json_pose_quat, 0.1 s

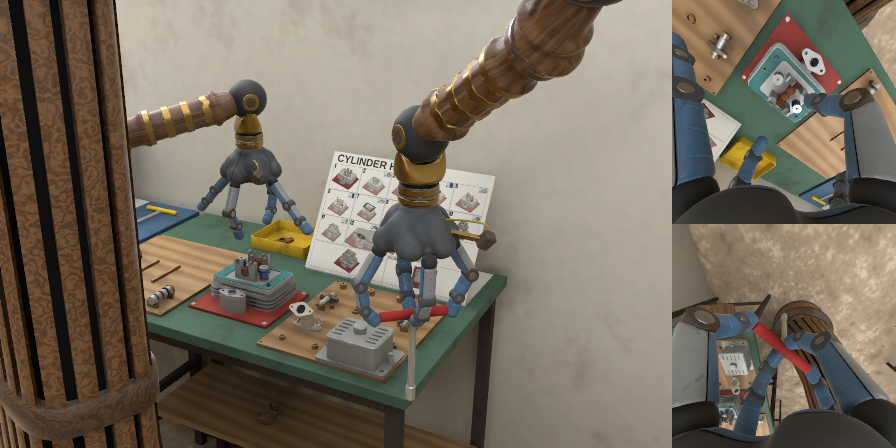R 315 -352 238, 0 0 -100, -91 42 0, 103, tips 0 -61 178, 14 0 178, 0 61 178, -13 0 178. L 419 271 167, 0 -1 -100, -93 -36 0, 82, tips 0 51 179, 144 0 160, 0 -51 179, -146 0 158. Base. Camera -448 -1131 807, 58 73 -36, 79 -62 0
{"right": {"position": [0.315, -0.352, 0.238], "rotation": [0.001, 0.538, -0.843, -0.001], "gripper": 0.103, "thumb": [0.000, -0.061, 0.178], "index": [0.014, 0.000, 0.178], "middle": [0.000, 0.061, 0.178], "ring": [-0.013, 0.000, 0.178]}, "left": {"position": [0.419, 0.271, 0.167], "rotation": [0.002, 0.825, -0.566, 0.003], "gripper": 0.082, "thumb": [0.000, 0.051, 0.179], "index": [0.144, 0.000, 0.160], "middle": [0.000, -0.051, 0.179], "ring": [-0.146, 0.000, 0.158]}, "base": [0.000, 0.000, 0.000]}

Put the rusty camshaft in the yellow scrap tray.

{"right": {"position": [0.315, -0.352, 0.239], "gripper": 0.088, "thumb": [0.001, -0.031, 0.169], "index": [-0.021, 0.000, 0.151], "middle": [0.001, 0.020, 0.164], "ring": [0.019, 0.001, 0.155]}, "left": {"position": [0.414, 0.266, 0.147], "rotation": [0.002, 0.830, -0.558, 0.002], "index": [0.146, 0.000, 0.157], "ring": [-0.145, 0.000, 0.159]}}
